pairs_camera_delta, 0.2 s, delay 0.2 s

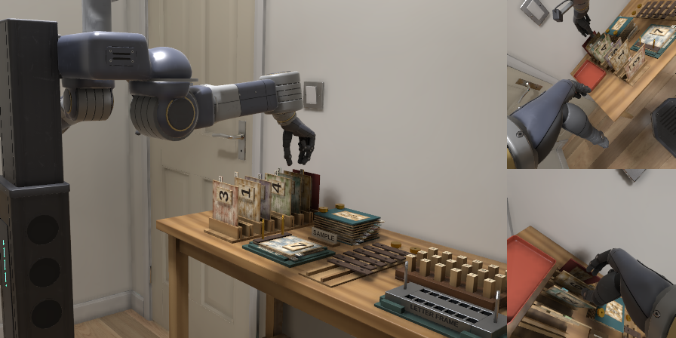R 127 -26 1657, -2 98 18, 77 -10 63, 35, tips 15 22 124, 24 72 126, 6 72 125, -10 40 66, -22 39 59. L -270 -103 1593, -11 99 10, -92 -7 -39, 96, tips 15 12 123, 21 -106 124, 4 -106 125, -13 -107 122, -28 -104 102. Base. Camera 443, 2 -98 -18

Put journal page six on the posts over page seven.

R: position x=+0 y=+4 z=+0 grip=-6 thumb thumb_x=+0 thumb_y=+4 thumb_z=+0 index index_x=+0 index_y=-5 index_z=+0 middle middle_x=+0 middle_y=-5 middle_z=+0 ring ring_x=+0 ring_y=+0 ring_z=+0 little little_x=+0 little_y=+0 little_z=+0 | L: position x=+0 y=+0 z=+0 rotation rx=+0.0 ry=+0.0 rz=+0.1 | base forward=+0 left=+0 turn_left=+0.0
